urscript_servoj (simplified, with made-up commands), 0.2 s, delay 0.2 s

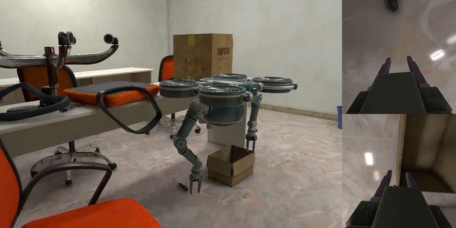R joints 40 89 -121 87 101 -9 -102, 62 -471 230, 0 0 -100, 100 4 0, 40. L joints 27 22 -123 73 5 -42 92, 107 129 87, 13 -6 -99, -42 -91 0, 46. Torso joints 85. Camera -1031 1351 1075, 72 -64 -25, -67 -74 -1
right: servoj([0.7013, 1.5490, -2.1191, 1.5233, 1.7555, -0.1516, -1.7846])
right: rq_move(128)
left: servoj([0.4697, 0.3851, -2.1468, 1.2824, 0.0874, -0.7325, 1.6121])
left: rq_move(107)
set_torso([0.085])

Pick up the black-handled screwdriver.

right: servoj([0.3225, 1.3638, -1.7937, 1.2955, 2.1787, -0.1251, -2.1883])
right: rq_move(159)
left: servoj([0.4688, 0.3847, -2.1467, 1.2821, 0.0868, -0.7327, 1.6126])
